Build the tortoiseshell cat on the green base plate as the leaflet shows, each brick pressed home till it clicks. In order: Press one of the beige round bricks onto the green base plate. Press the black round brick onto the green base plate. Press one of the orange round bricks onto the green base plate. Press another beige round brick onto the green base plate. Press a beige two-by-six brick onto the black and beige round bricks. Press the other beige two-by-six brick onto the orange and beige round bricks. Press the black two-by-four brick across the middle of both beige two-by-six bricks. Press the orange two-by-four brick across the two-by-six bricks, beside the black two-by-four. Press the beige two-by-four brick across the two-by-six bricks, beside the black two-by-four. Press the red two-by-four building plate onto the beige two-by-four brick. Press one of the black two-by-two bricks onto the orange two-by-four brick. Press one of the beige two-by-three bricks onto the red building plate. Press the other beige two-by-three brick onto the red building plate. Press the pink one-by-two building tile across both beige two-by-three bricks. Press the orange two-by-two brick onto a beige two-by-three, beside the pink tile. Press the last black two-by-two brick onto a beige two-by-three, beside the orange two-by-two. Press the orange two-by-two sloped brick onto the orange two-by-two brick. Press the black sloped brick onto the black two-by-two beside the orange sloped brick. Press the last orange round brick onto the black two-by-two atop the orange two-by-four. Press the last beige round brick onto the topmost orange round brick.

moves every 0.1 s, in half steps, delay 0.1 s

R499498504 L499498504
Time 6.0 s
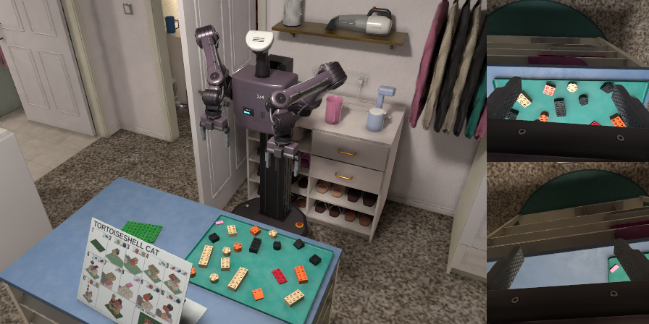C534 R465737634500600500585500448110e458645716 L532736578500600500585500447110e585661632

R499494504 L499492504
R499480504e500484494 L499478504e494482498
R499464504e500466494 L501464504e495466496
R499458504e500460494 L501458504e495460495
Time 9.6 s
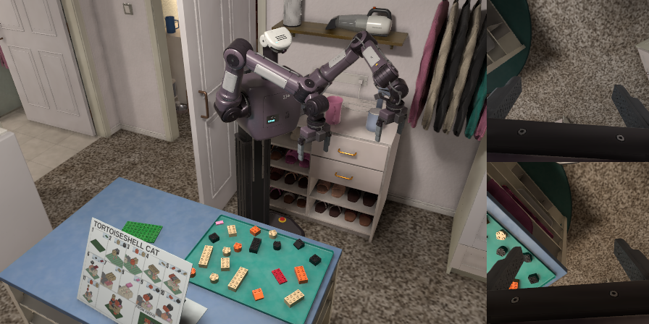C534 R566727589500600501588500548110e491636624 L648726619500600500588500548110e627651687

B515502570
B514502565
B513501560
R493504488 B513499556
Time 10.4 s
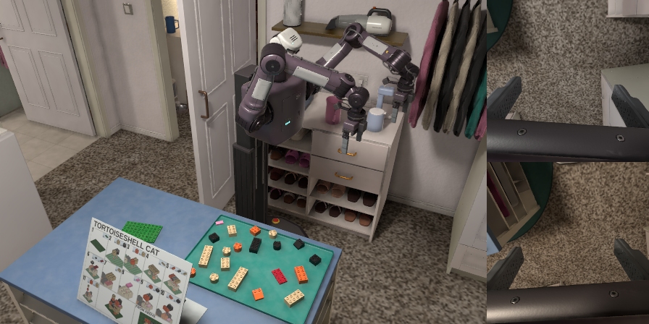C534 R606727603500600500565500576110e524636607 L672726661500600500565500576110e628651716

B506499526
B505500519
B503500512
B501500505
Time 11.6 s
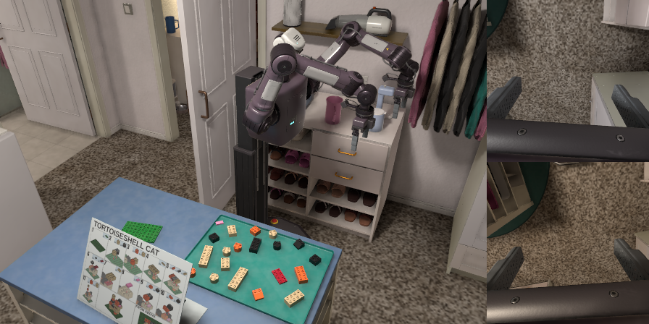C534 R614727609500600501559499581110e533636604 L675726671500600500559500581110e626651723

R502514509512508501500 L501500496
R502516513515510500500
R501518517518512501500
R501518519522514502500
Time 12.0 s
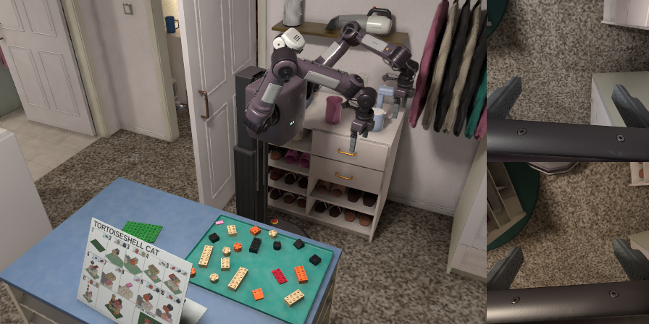C534 R614730612500599510564492576110e534638599 L675726671500600499559501581110e626651723

R500518521524518503500e510526449
R500518523527522506500e509532440
R500516521531524507500e507538440
R503514520533526507500e505544437
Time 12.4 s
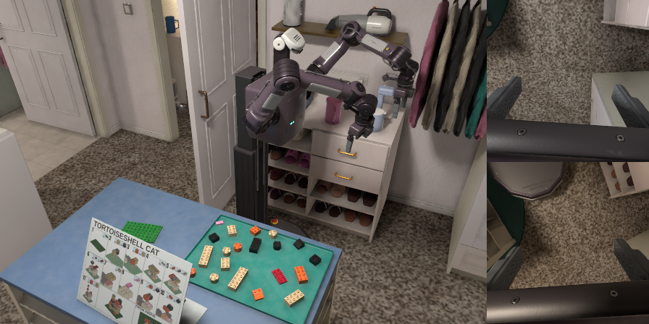C534 R614733618500595533577479561110e534646582 L675726671500600499559501581110e626651723

R502512515535530508500e500552434
R503510511537536510500e496560432
R501510502537538515500e492568433
R502510492539540517500e486576434
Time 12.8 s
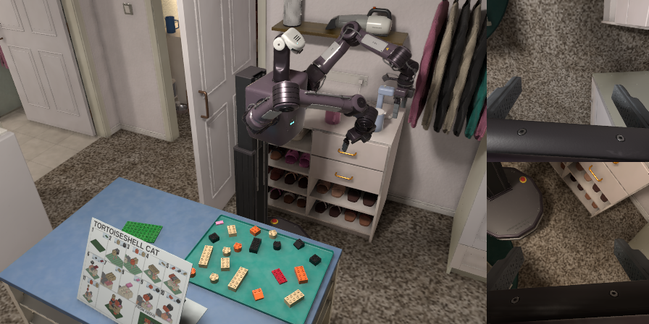C534 R614735622504584554589473536110e533656569 L675726671500600499559501581110e626651723

R503510482540544520500e476582437
R502512471540548522500e466586443
R499516460540552526500e456588450
R496520447540552528500e447588458
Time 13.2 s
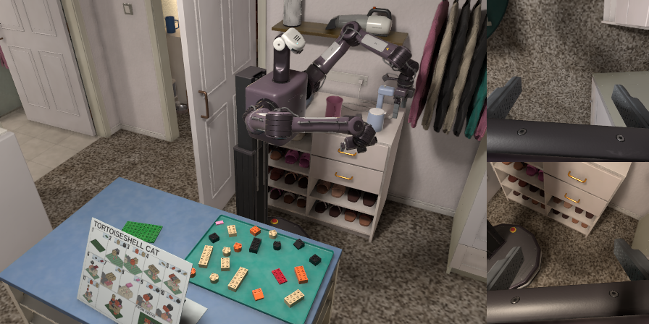C534 R614737616517563575599487489110e522680552 L675726671500600499559501581110e626651724

R491528435539554532500e438586468
R486538423538556536500e429582478
R477546412539558538500e420576490
R465554403537560540500e408564501
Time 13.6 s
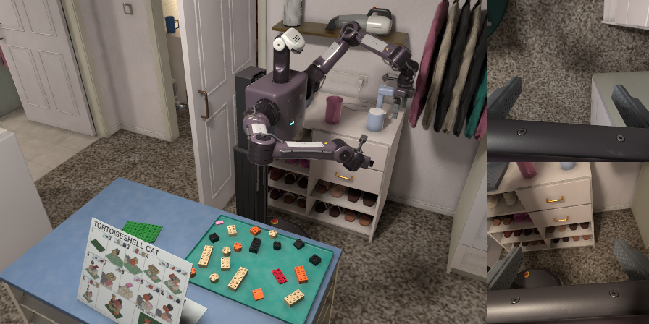C534 R612743603534549581587516454110e510695547 L675726671500600499559501581110e626651724

R452562397534560541500e402552509
R438568397533560545500e399540519
R426572396531560546500e399524534
R413572396529560546500e400508538
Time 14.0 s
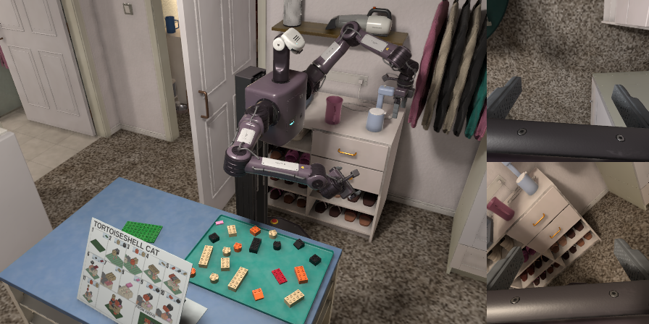C534 R599757581555543571546555430110e489707549 L675726671500600499559501581110e626651724

R398572398524560546500e401490547
R386568403522558548500e406474552
R378560411519556549500e416462555
R370552417517556549500e425450560
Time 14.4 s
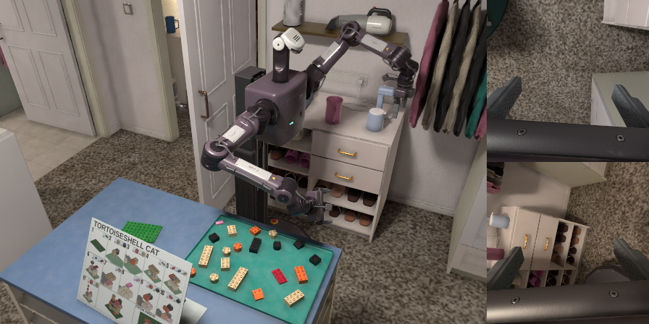C534 R575771559567554551490575434110e469707558 L675726671500600500559501581110e626651724

R366542424514552548500e436434559
R364532430510550546500e450426559
R359530439508550546500e460420561
R357526449506548545500e470416560
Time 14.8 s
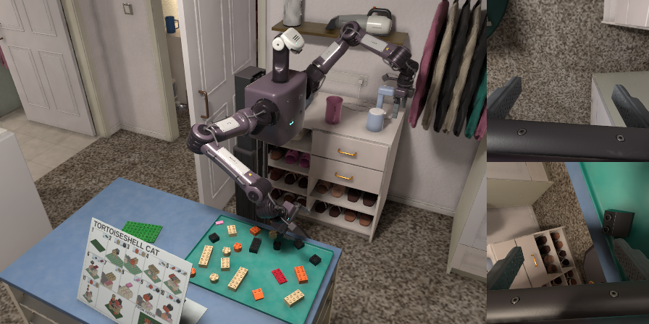C534 R544779544560574531440567456110e457695569 L675726671500600499559501581110e626651723

R358516458504544545500e482414557
R363506463502540544500e493414554
R374496466499538539500e502418551
R385488472498534537500e509422550 L503502497
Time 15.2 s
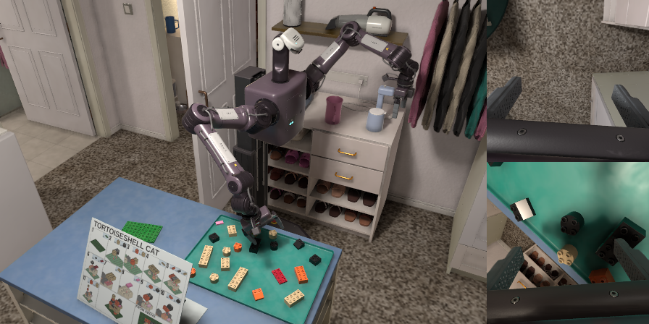C534 R509781535538592513409539487110e455675579 L675726671500600500559500581110e626651723

R394482476496530534500e514426548
R404482481497528532500e517434544
R414480482496526528500e520440541
R423480484497522526500e518446538
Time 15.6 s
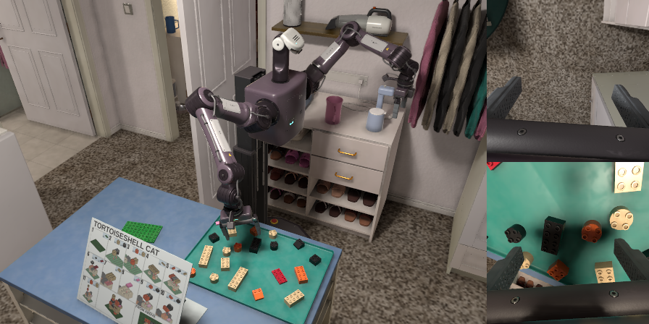C534 R488776531516599505402516507110e460663584 L675726671500600500559501581110e626652723

R435482488496518522500e517452536
R447484489497514518500e515458535
R460486493498510514500e512464532
R473490492497506510500e508470531
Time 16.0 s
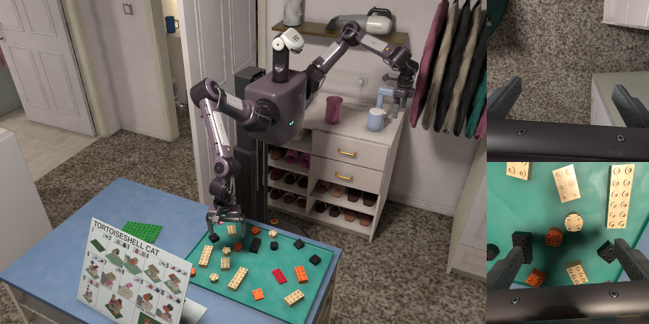C534 R476771530504600501402503518110e463658586 L675726671500600500559500581110e626651723

R485496494498504506500
hold
hold
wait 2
R500504494
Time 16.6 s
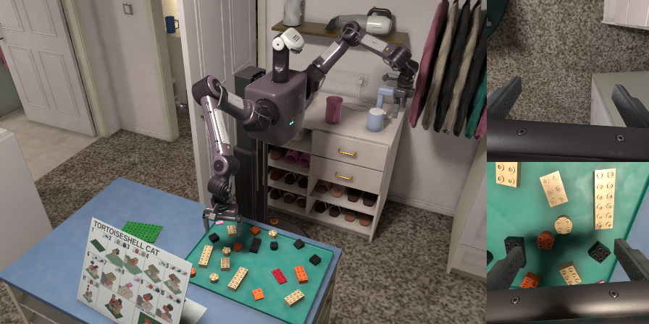C534 R473770530500600500402500520110e465656586 L675726671500600500559501581110e626651723

R500506492
R502506492
hold
hold
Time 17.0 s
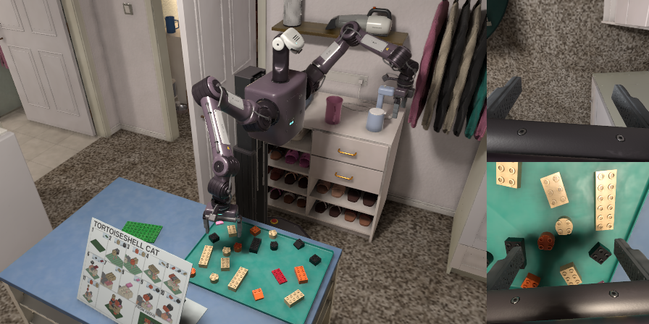C534 R474770529500600500402500520110e465656586 L675726671500600500559500581110e626651723

hold
R502516494500500500460
R504530495500500500460
R504544493500498500460
R504554493
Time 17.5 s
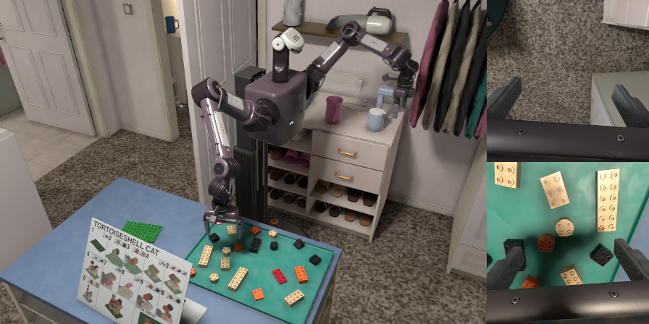C534 R474773529500600500402500520110e464658584 L675726671500600499559501581110e626651723

R504552493
R504544493499498502460
R504534495499498502463
R503524497
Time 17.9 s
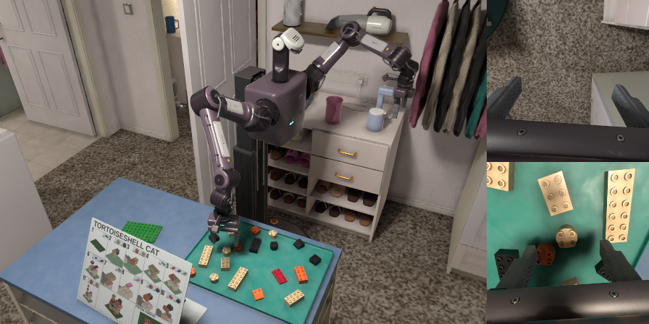C534 R475785528500600500402500519061e464665578 L675726671500600500559500581110e626651723

hold
hold
hold
R501514496
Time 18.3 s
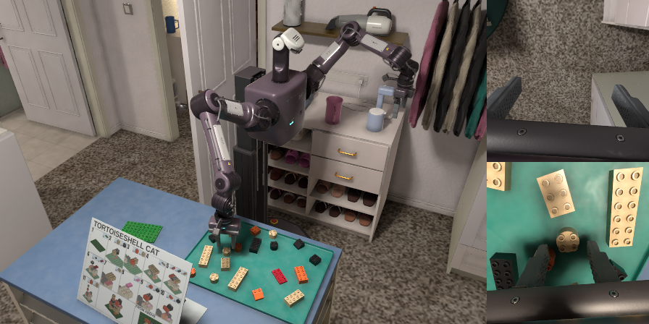C534 R475786528500600500402500519046e463665578 L675726671500600499559501581110e626651723

R502526494
R500534494
R500534494
R499528496
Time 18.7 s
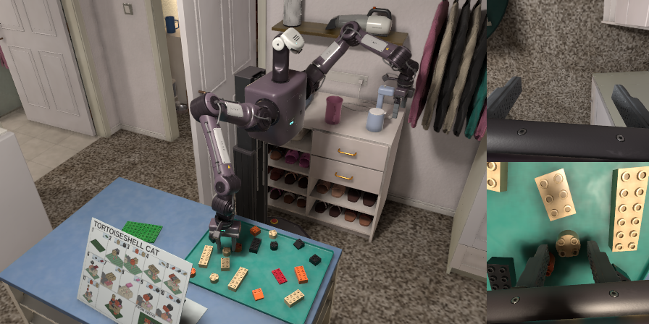C534 R475790528500600500402500519046e463668575 L675726671500600499559501581110e626651723

R499520496
R499510496500500500500
R501506496
hold
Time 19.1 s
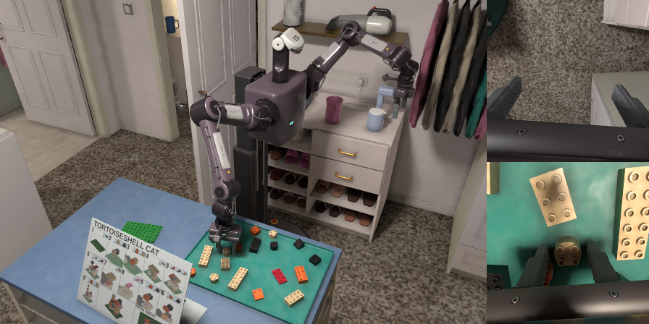C534 R475794528500600500402500519046e463670574 L675726671500600500559501581110e626651723

hold
R499504496500500500460
R499504496500500500460
R501502496500500500460
hold
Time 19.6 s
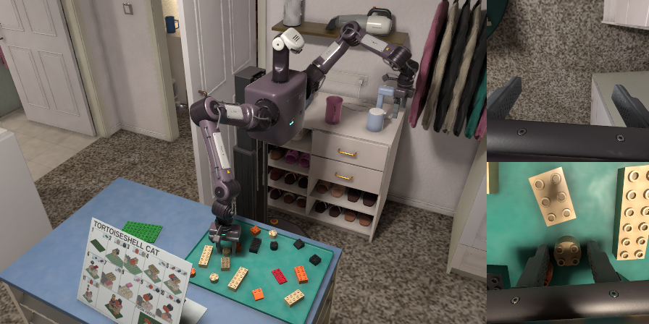C534 R475795528500600500402500519046e463670574 L675726671500600500559501581110e626651723

R500504494500500500462
R500504494
R501502496
R501488496
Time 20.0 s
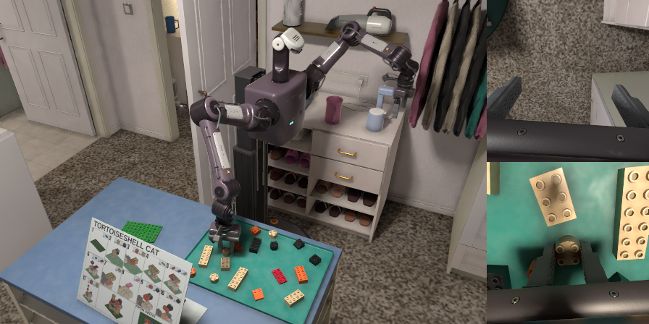C534 R475794528500600499402500519030e463670574 L675726671500600499559501581110e626651723

R497474495
R487468501502506501500
R473468507502512501500
R451474511500520500500
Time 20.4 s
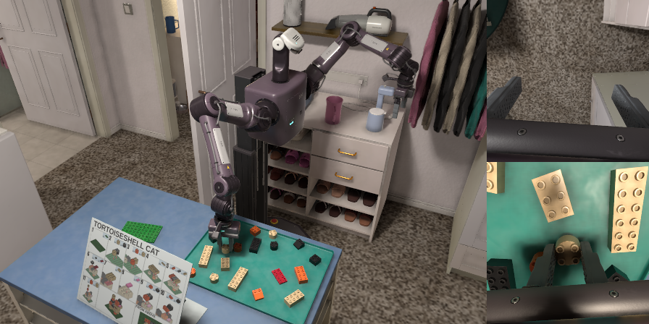C534 R473788529500600500403500522029e463665578 L675726671500600500559500581110e626651723

R433484516501528498500
R422494519500532500500
R420498519500534500500
R424502520502536501500
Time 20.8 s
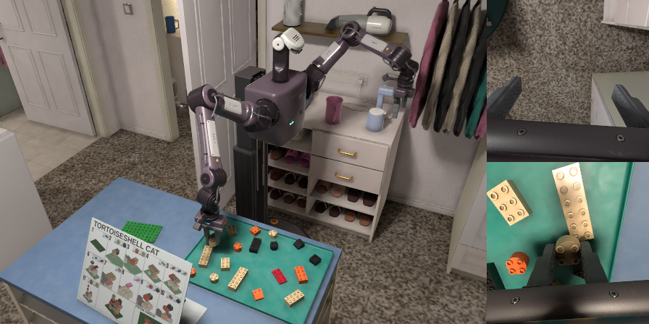C534 R458784534500600500410501543029e460662585 L675726671500600499559501581110e626651723

R426502520502536501500
R428504519501534502500
R431504518499534502500
R431502518500536500500
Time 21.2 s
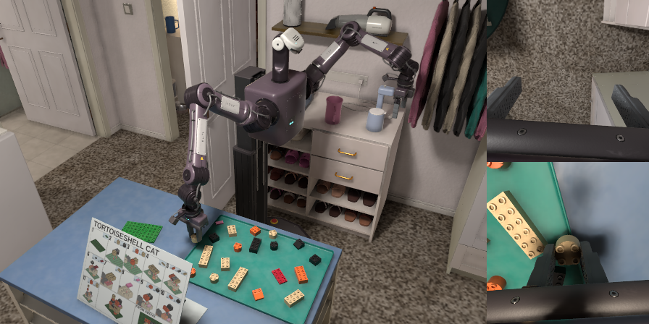C534 R444784538500600500422500563029e457663588 L675726671500600499559501581110e626651723

R431502518500536500500
R432504518500534500500
R432504518502534501500
R433504516502536501500
